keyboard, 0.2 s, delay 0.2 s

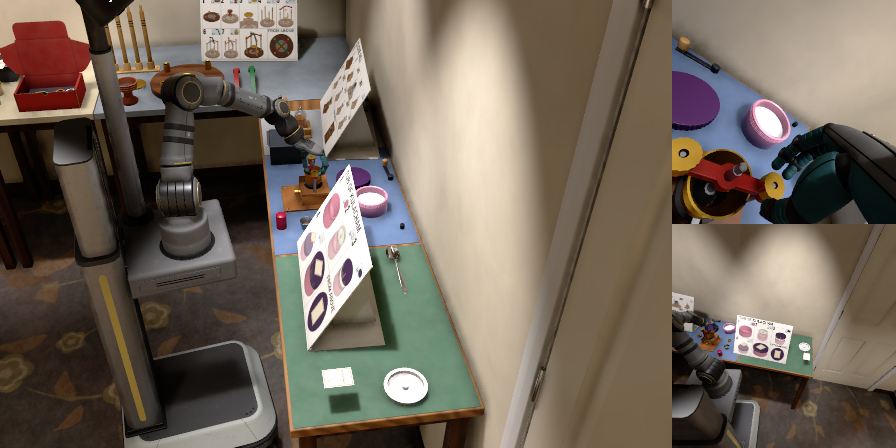R -67 1141 1724, 1 100 0, 96 -1 -29, 28, tips 9 19 104, 20 59 105, 4 61 106. Base. Camera 1275, 0 62 79, 100 0 0

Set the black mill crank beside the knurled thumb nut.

> d22 r18 w10 i3 e5 l1 z6 index 0 -1 0
